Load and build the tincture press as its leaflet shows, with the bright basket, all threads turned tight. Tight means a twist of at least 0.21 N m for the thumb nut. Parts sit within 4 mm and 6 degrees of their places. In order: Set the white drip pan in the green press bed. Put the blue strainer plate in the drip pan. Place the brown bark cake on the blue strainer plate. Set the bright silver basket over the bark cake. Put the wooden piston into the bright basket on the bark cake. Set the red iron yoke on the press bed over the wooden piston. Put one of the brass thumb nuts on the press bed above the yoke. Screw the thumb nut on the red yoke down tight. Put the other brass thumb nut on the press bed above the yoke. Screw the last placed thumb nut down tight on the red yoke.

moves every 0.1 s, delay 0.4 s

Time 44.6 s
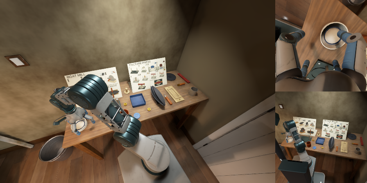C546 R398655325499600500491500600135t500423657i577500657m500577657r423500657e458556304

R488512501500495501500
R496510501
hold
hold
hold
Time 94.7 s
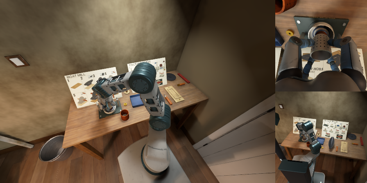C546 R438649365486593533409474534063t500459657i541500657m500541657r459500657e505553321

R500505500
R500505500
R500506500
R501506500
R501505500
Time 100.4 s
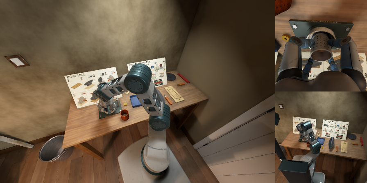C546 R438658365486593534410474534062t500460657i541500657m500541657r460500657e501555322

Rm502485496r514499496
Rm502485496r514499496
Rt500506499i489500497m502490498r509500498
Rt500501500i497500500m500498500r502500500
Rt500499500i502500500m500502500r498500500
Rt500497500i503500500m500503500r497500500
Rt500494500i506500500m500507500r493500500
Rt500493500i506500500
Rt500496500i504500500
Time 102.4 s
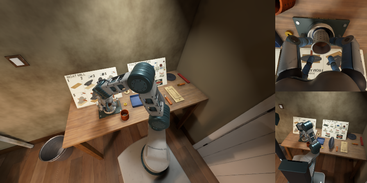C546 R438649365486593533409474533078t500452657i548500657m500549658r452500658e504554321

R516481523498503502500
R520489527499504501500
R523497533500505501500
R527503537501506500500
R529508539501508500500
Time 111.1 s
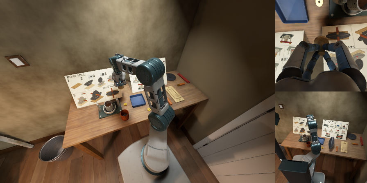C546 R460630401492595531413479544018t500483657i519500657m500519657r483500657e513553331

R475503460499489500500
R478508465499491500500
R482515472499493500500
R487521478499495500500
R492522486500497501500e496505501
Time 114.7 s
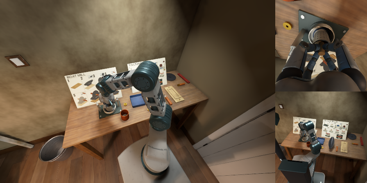C546 R438650365480595525403477509018t500483657i519500656m500519657r482500657e508553323

Ri487501494m501485493r512501494
Ri487501494m502485493r512501494
Rt500505498i491501496m501490495r508501496
Rt500501500i498500499m500498499r502500499
Rt500498500i502500500m500501500r499500500
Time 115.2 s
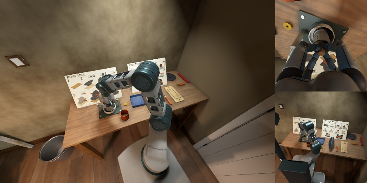C546 R438650365481595525403478509017t500483657i519500656m500519657r483500657e508553323

Rt500496500i504500500m500503500r497500500
Rt500493500i506500500m500506500r492500500
Rt500493500i507500501m500507500r492500500
Ri503500501m500504500r494500500
Rm500501500r498500500
Rt500498501
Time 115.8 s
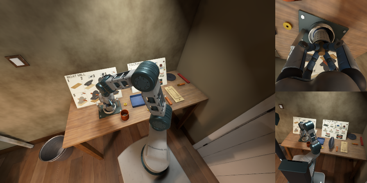C546 R438650365481595525403478509023t500480657i522500656m500522657r480500658e508553323

hold
hold
hold
R501491500
R501482500
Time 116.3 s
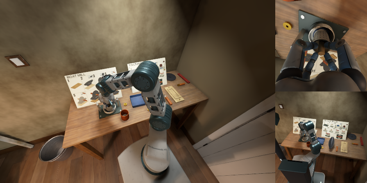C546 R438650365480595525403478509034t500474657i526500657m500527657r474500658e508553323

R500477499
R499477495500499500500t500501500
R497481484499496500500
R495486470499493500500
R493491457499490500500
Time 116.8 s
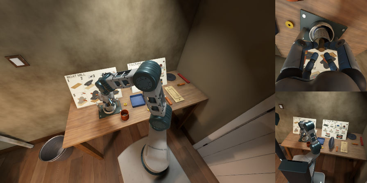C546 R438645365480595525403477509035t500473658i526500657m500526657r474500658e509552322

R492495449499487500500
R491496445499486500500
R491496445499487499500
R490496445499487499500
R490497445498487500500
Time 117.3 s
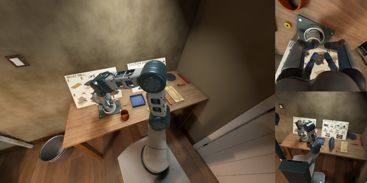C546 R436637350477595522403477498034t500474658i526500657m500526657r474500658e515550318

R491497446498487500500
R492497450498487500500
R493497460499490500500
R496498472499493500500
R498499486
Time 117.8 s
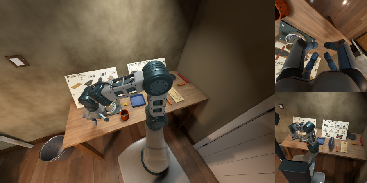C546 R431635321473595514406477474034t500474658i526500657m500526657r474500658e516548314

R499499495
hold
hold
hold
B500500495
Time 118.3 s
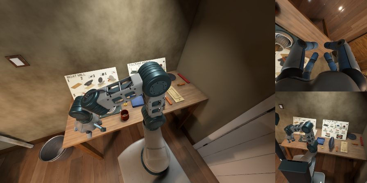C546 R428634305472595509410477462034t500474658i526500657m500526657r474500658e513548312

B500500487
B500500477
R501500501 B500500468
B500500460
B500500453
R500500501 B500500446
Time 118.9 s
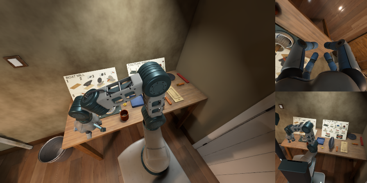C546 R428634305472595509410477462034t500474658i526500657m500526657r474500658e513548312

B500500439
B500500434
B500500430
B500500426
B500500423
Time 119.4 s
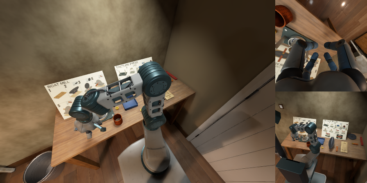C546 R428634305472595509410477462034t500474658i526500657m500526657r474500658e513548312

B500500421
B500500420
B500500421
B500500422
B500500425
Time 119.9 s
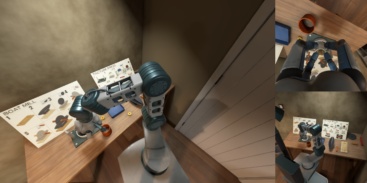C546 R428634305472595509410477462034t500474658i526500657m500526657r474500658e513548312

B500500429
B500500434
B500500439
B500500445
B501500452
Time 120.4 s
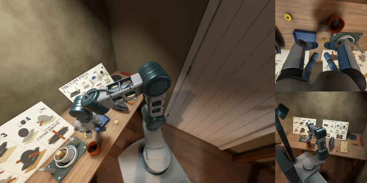C546 R428634305472595509410477462034t500474658i526500657m500526657r474500658e513548312

B501500460
B500500469
R500500499 B499500477
B500500486
R500500499 B501500494
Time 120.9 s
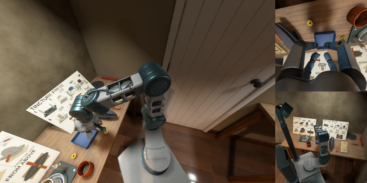C546 R428634305472595509410477462034t500474658i526500657m500526657r474500658e513548312

B506500495
B515500488
B526500477
B536499467
B544498459
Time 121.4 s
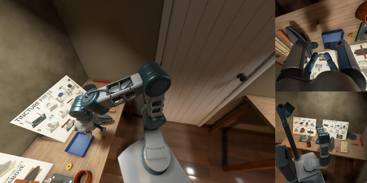C546 R428634305471595509410477462034t500474658i526500657m500526657r474500658e513548312

R500500502 B551498454
B557498451
B562497447
B564497444
B565497444
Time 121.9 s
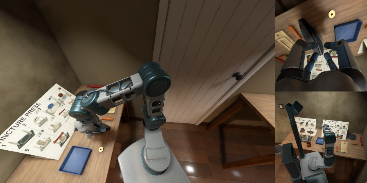C546 R428634305472595509410477462034t500474658i526500657m500526657r474500658e513548312

B563497446
B560497448
B555497453
B548498459
B540498466
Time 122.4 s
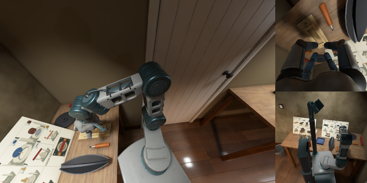C546 R428634305472595509410477462034t500474658i526500657m500526657r474500658e513548312

B531499474
B521499483
R500500498 B511499492
hold
hold
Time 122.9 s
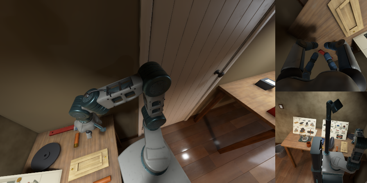C546 R428634305472595509410477462034t500474658i526500657m500526657r474500658e514548312

hold
hold
hold
R498500499t500499500i501500500m500501500r499500500 B500500500
R488502496500497500500t500487500i513500500m500512500r488500500
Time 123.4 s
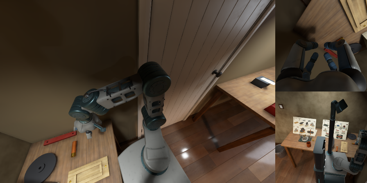C546 R428634305472595509410477462034t500474658i526500657m500526657r474500658e513548312

R475504491500493499500t500475500i525500500m500524500r476500500
R461506486501489499500t500468500i534500500m500534500r466500500
R452507483502485500500t500464499i538500500m500538500r462500500
R449507481503481500500t500466499i539500499m500539499r461500499
R448507481504478501500t500472500i531500500m500531500r469500500
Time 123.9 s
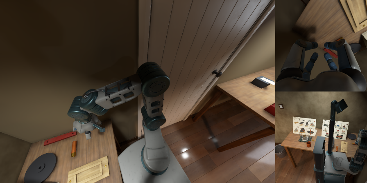C546 R426634304471595509411477461040t500470658i529500658m500529657r471500658e511548312

R448507481506475502500i520500499m500521499r479500499
R448508481507473503500t500491499i510500499r490500499
R448508481507472503500t500496499
R448510482506474503500m500501500
R451513483503477501500
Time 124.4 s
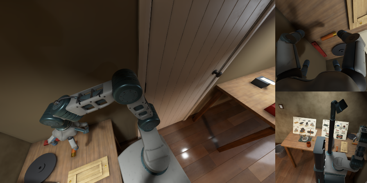C546 R402638295471596504426480435146t500417658i582500658m500582658r418500659e488553306

R455518484500481499500
R463523487497484498500
R472527491496488498500
R483526496496492498500
R492523498497495499500
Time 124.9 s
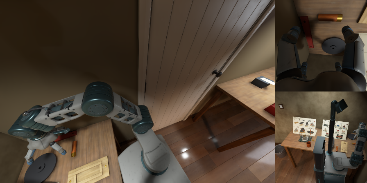C546 R375643285468595499465487407160t500408657i592500657m500592657r408500658e463562300

R497514499498498500500
hold
hold
hold
R500500501
